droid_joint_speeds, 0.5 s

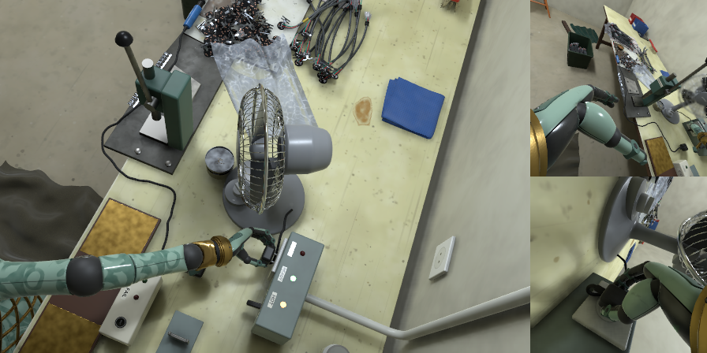R joints 137 62 -18 60 -10 11 -90, 381 -668 75, 1 -87 -49, 100 3 -3, 30, tips 14 17 104, 20 60 105, 6 59 105. L joints 123 51 90 94 128 58 -97, 408 56 310, -20 -91 -35, -90 3 43, 81, tips 13 10 103, 18 -89 104, 3 -89 105. Torso joints 534. Camera 48 -669 1189, 42 6 -91, 37 -92 11

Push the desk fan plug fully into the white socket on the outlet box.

[0.11, -0.07, -0.14, 0.15, 0.06, 0.08, 0.01, 0.56, -0.002, -0.067, 0.021, 0.003, 0.031, 0.008, 0.003, 0.033, 0.010, 0.00, 0.02, 0.00, 0.01, 0.00, 0.01, 0.00, 0.00, 0.000, 0.000, 0.000, 0.000, 0.000, 0.000, 0.000, 0.000, 0.000, 0.000]
